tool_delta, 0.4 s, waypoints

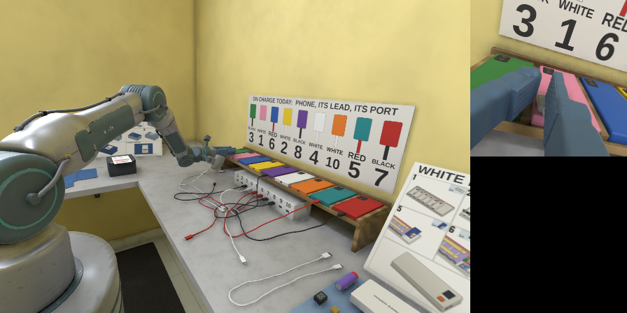R 0 294 1103, 85 1 53, 53 0 -85, 10. Base. Camera 426, 1 28 96, 100 -4 0

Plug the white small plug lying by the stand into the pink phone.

R493503499499498500500 B500500500
